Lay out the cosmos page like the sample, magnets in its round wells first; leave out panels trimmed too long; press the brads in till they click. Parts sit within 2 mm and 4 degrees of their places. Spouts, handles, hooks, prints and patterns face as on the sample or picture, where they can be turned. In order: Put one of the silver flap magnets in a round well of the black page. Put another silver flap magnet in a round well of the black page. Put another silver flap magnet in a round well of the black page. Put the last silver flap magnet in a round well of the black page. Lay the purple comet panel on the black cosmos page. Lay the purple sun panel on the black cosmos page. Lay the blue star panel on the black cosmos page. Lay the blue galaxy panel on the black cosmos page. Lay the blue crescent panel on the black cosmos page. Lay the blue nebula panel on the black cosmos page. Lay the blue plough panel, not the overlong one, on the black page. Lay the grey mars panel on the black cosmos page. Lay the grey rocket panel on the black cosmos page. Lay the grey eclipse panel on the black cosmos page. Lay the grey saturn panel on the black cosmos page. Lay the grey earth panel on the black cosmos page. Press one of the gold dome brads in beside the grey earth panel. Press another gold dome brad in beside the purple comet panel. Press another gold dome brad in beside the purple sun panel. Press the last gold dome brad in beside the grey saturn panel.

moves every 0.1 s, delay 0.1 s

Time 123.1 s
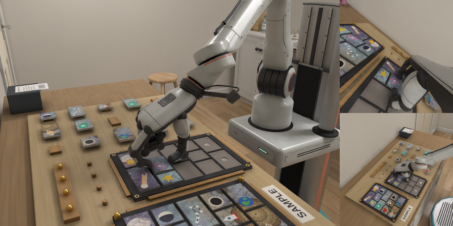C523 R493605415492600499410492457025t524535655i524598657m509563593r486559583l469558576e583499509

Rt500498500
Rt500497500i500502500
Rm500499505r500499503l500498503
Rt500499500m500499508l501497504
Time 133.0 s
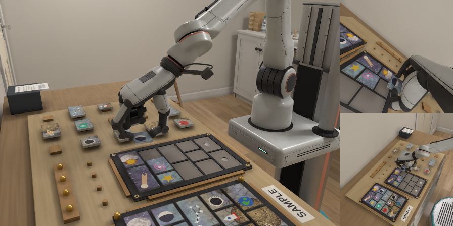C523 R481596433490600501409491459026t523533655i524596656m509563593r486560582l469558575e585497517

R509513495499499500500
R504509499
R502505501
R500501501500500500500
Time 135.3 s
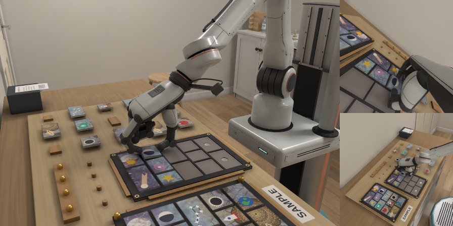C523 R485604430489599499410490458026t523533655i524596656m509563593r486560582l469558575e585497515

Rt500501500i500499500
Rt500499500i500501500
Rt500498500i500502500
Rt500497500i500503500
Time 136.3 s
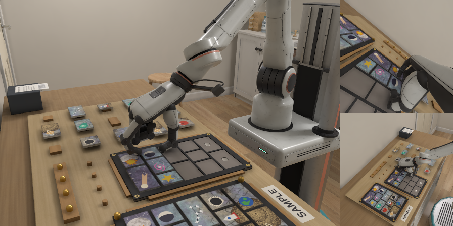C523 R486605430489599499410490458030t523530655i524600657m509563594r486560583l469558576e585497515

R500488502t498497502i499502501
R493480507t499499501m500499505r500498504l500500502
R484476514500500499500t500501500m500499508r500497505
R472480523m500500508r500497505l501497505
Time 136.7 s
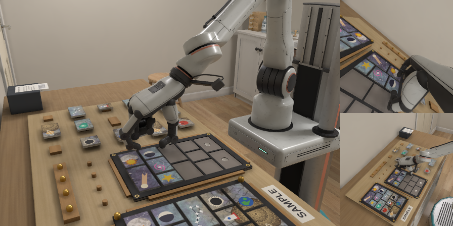C523 R485600431489599499410490458032t522528657i523602657m509562595r486559584l469558576e586497516

R462488531500500498500m500500506r500498504l501497505
R458495535500501498500t500501500r500500503l501498504
R457498536500501498500m500500502r500500503l501500503
R458499536501500498500r500501502
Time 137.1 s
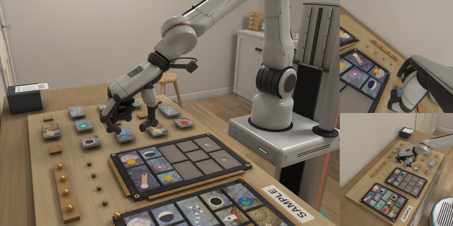C523 R470595443492600499409493458030t523530656i523602658m509562604r486556591l470555582e582497517

R458499535501500499500r500501502l500500502
R458499535500500499500l500500501
R459500535500501499500
R462499532501501499500
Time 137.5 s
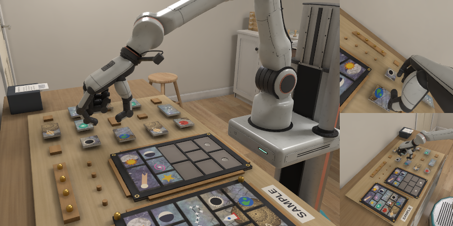C523 R452595458496600499409496458030t523531656i523602658m509562605r486557593l470555584e572500517

R466499528501500499500
R472499524500500499500
R478499520
R485499514500500500500
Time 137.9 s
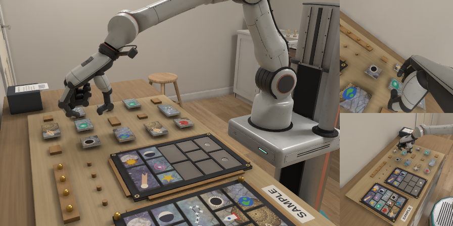C523 R437595470500600500409500458030t523531656i523602658m509562605r486557593l470555585e560504517

R490500509
R494500505501501500500
hold
R500499501
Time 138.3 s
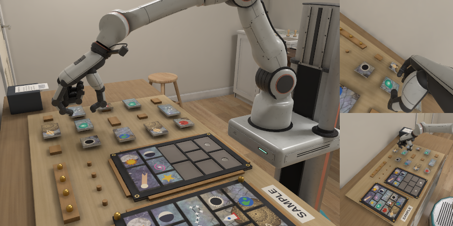C523 R431595474501600500409501459030t523531656i523602658m509562605r486557593l470555585e556506518

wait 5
R501499500
hold
R501499500
hold
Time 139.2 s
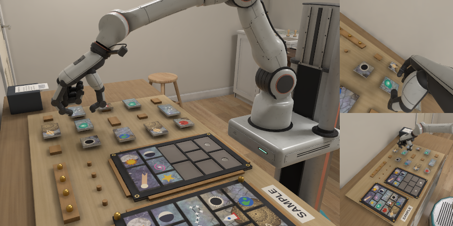C523 R431595474500600500409500459030t523531656i523602658m509562605r486557593l470555585e556506518

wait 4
R502513499
R503526498500499500500
R503525498
R501512500
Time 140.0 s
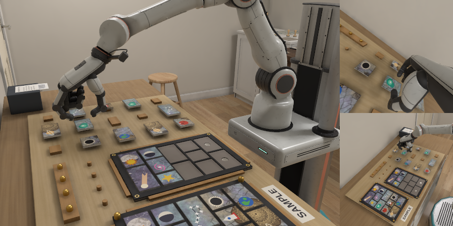C523 R432601474501600500409501459030t523531656i523602658m509562605r486557593l470555585e555507517

R501504501
R501503501
hold
hold
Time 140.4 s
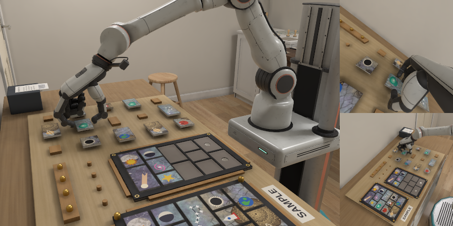C523 R432605474500600500409501458030t523531656i523602658m509562605r486557593l470555585e554508517

Rt501503499i501497499
Rt501505499i501495499
hold
Ri500495500
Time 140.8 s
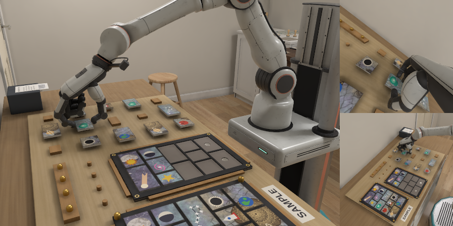C523 R432605474500600500409501458026t523533655i524599657m509562605r486557593l470555585e554508517

Rt500498501i500499500
Rt499501500i500497498m500500497r499500498l500501498
Rm500499495r500500496l501501496
Rt501504498i501495499r500500496
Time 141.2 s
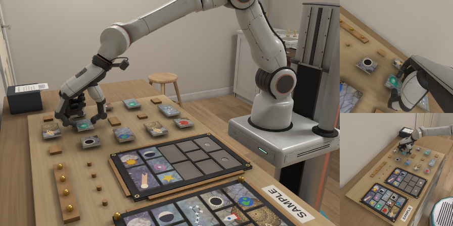C523 R432605474500600500409500458025t523533656i524597656m509562604r486557593l470555584e554508517

Rm500500495r500500496l501501496
Rm500500495r500500496l500501497
Rm500500496r500501496l500501497
R501498500m500501496r500501496l500501497
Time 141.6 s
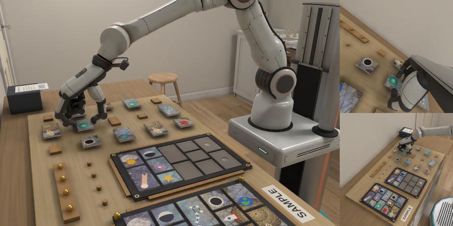C523 R432605474500600500409501458025t524533655i524596657m509561597r486557587l470557579e554508517

R501494500
R502488499r499502498l500501498
R508480495
R516476489499500501500
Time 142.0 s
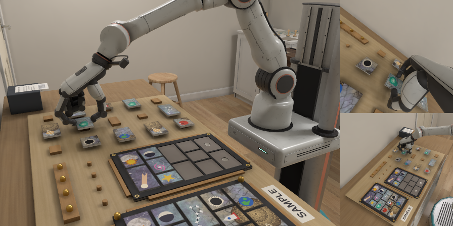C523 R432602473500600500409500458025t524533655i524596657m509562593r486558583l469558576e555507517

R527478480
R537486472
R542493467501500501500
R542497467
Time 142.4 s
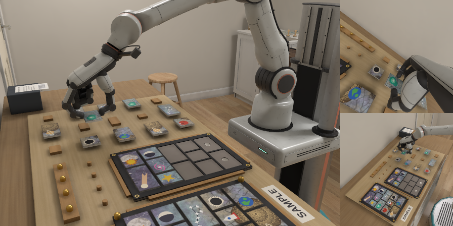C523 R443594465499600499409499458025t524533655i524596657m509562593r486560583l469559575e565502517

R543498467500500501500
R542499468
R543499467
R543499467500499500500
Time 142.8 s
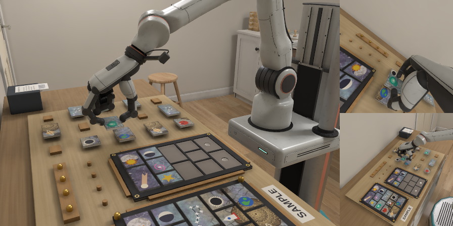C523 R460593451496600500409497459025t524533655i524596657m509562593r486560583l469559575e577499517

R542499468500499501500
R543500467499500501500
R542500467
R542500468500500500500
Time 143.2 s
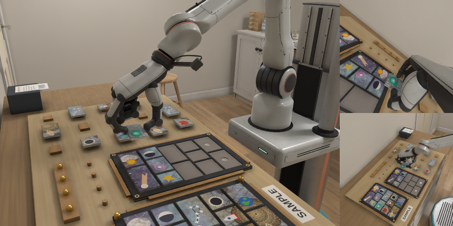C523 R479593436494600500409495459025t524533655i524596657m509562593r486560583l469559575e585497517

R542501468500500501500
R542502468
R537505472
R533508475499500500500
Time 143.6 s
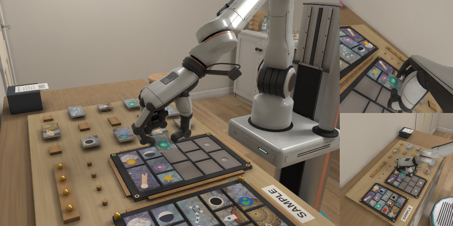C523 R496594422492600500409492459025t524533655i524596657m509562593r486560583l469559575e589496517

R525512481
R518513487500499500500
R511513492500499500500
R506511497
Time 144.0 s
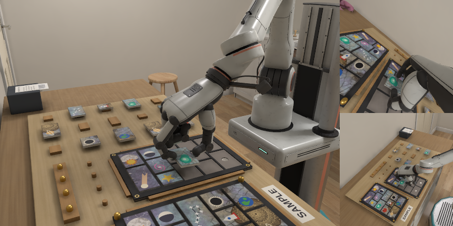C523 R508599413491600500409492459025t524533655i524596657m509562593r486560583l469559575e589497513

R502507500
R500503501
hold
hold
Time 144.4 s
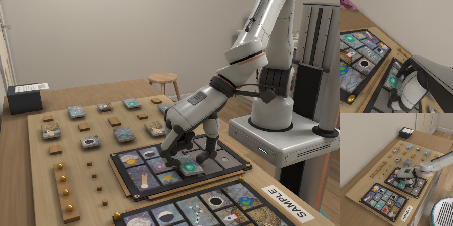C523 R509602411490600500409491459025t524533655i524596657m509562593r486560583l469559575e589497512

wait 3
R500499502
hold
R499499502
hold
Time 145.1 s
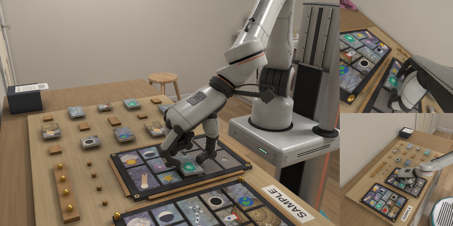C523 R509602412491600500409491458025t524533655i524596657m509562593r486560583l469559575e589497512

hold
hold
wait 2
R501503501498500500500
R501505501497500499500
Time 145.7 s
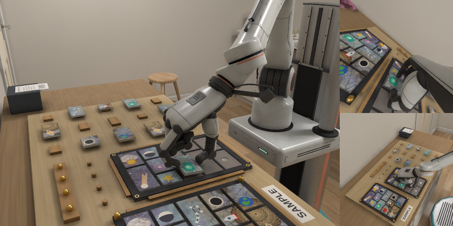C523 R509603412491600500409491459025t524533655i524596657m509562593r486560583l469559575e589497512

R500505501
R500502501
R502501500
R503500500t499503499
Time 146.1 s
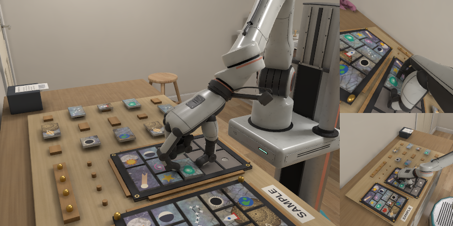C523 R509605411492600497409491459025t524533655i524596657m509562593r486560583l469559575e588497512

Rt500501500i500499500
Rt500499500i500501500
Rt500498500
Rt500497500i500503500
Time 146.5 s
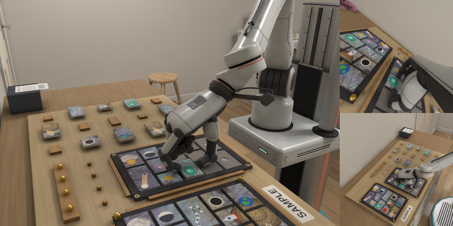C523 R510605411491600498409491459026t524533655i524597657m509562593r486560583l469559575e588497512

Rt500499500i499504500m500499505r500499503l500498503
Rm500499508l501497504
Rt500501499m500500508l500499503
Ri500500499m500501506r500500503l500500502
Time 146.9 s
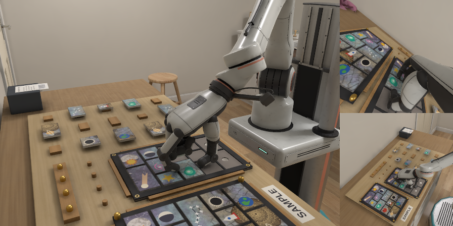C523 R510605411492600497409491459029t524531655i523601657m509561600r486558586l469556578e589497512

Rt500501500l501500502
Rm500500502r500500503l501500502
Rr500500503l501500502
Rm500500501r500500503l500500502
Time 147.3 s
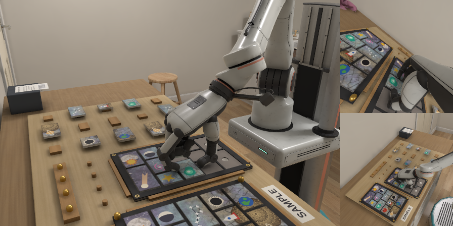C523 R510605411492600497409491459028t524532655i523601656m509562605r486558589l469556581e589497512

R500498501r500500503l500500502
R500494501l500500502
R500488502t499499501i499501502r500499502
R495479507l501499501
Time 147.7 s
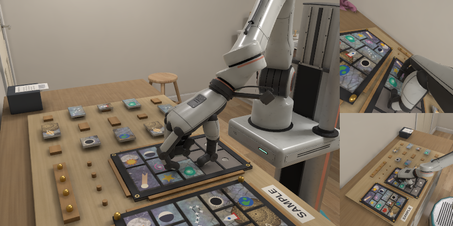C523 R510603411492600497409491459028t524532655i523601656m509562605r486558593l469556583e589497512

R487473514i500501501l501499501
R476475524
R466483534500500499500
R462491539
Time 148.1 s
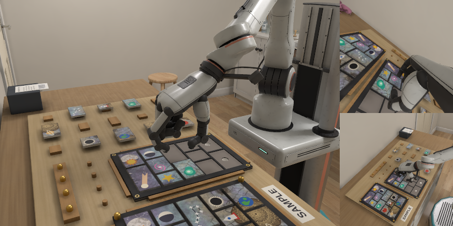C523 R503594419492600497409491459030t523531656i523602658m509562605r486557594l470555584e591496517

R461495540501501499500
R462497539
R461499539
R460499540500500500500
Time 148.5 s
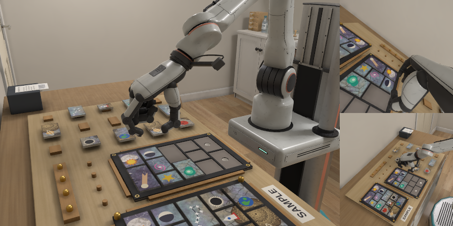C523 R486592435494600498409494459030t523531656i523602658m509562605r486557594l470555585e590496521

R461499539500500499500
R461499539
R462500539501500500500
R461499540501500500500
